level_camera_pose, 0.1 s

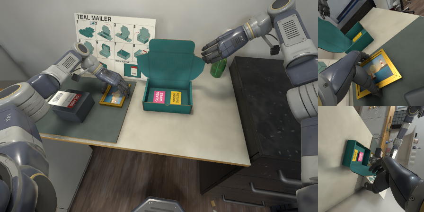R 212 356 536, -42 70 58, -71 14 -69, 40, tips 15 20 124, 21 75 125, 4 75 125, -13 75 122, -27 76 109. L -215 553 506, 3 100 -1, -98 3 18, 96, tips 15 18 121, 21 -107 124, 4 -106 125, -12 -105 121, -27 -94 107. Base. Head 8 52. Camera 1474, 0 79 61, 100 0 0
R553589384458570558429514431040t500500500i500500500m500500500r500500500l500500500 L446638376503600499402503518096t500500500i500500500m500500500r500500500l500500500 B500500500 E500500

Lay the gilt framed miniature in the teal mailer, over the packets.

Rm500501501 L446639377503600499402503518092t500475505i500509502m500502500r500502501l500492496
